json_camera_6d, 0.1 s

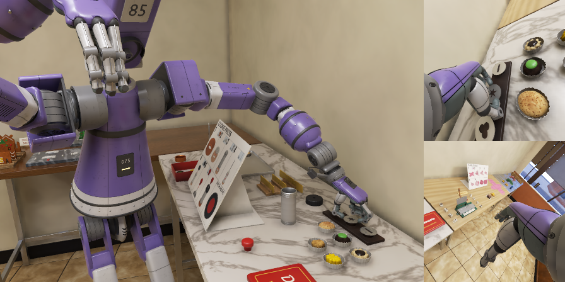R -154 -86 505, 4 96 26, 54 20 -82, 96, tips 15 -12 123, 21 106 124, 4 106 125, -13 107 122. L 428 248 1072, 5 96 27, -79 -13 60, 24, tips 16 -19 106, 16 -73 108, 6 -44 73, -10 -41 65. Base. Camera 559, -4 -96 -26
{"right": {"position": [-0.154, -0.086, 0.505], "rotation": [0.842, -0.176, 0.510, 0.538, 0.202, -0.818], "gripper": 0.096, "thumb": [0.015, -0.012, 0.123], "index": [0.021, 0.106, 0.124], "middle": [0.004, 0.106, 0.125], "ring": [-0.013, 0.107, 0.122]}, "left": {"position": [0.428, 0.248, 1.072], "rotation": [-0.615, 0.239, -0.751, -0.787, -0.127, 0.604], "gripper": 0.024, "thumb": [0.016, -0.019, 0.106], "index": [0.016, -0.073, 0.108], "middle": [0.006, -0.044, 0.073], "ring": [-0.010, -0.041, 0.065]}, "base": [0.000, 0.000, 0.000]}

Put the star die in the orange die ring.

{"right": {"position": [-0.154, -0.086, 0.505], "rotation": [0.842, -0.176, 0.510, 0.538, 0.202, -0.818], "gripper": 0.096, "thumb": [0.015, -0.012, 0.123], "index": [0.021, 0.106, 0.124], "middle": [0.004, 0.106, 0.125], "ring": [-0.013, 0.107, 0.122]}, "left": {"position": [0.428, 0.248, 1.072], "rotation": [-0.615, 0.239, -0.751, -0.787, -0.127, 0.604], "gripper": 0.020, "thumb": [0.016, -0.022, 0.106], "index": [0.016, -0.071, 0.107], "middle": [0.006, -0.044, 0.070], "ring": [-0.010, -0.041, 0.062]}, "base": [0.000, 0.000, 0.000]}
